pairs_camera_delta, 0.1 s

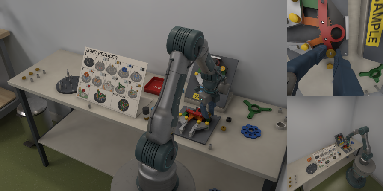R 338 88 1553, 13 77 62, 79 -46 41, 25. Base. Camera 1911, -5 -81 -59

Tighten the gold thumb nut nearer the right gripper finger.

position x=+0 y=+0 z=+0 rotation rx=-0.1 ry=+0.0 rz=+0.0 grip=+15 | base forward=+0 left=+0 turn_left=+0.0
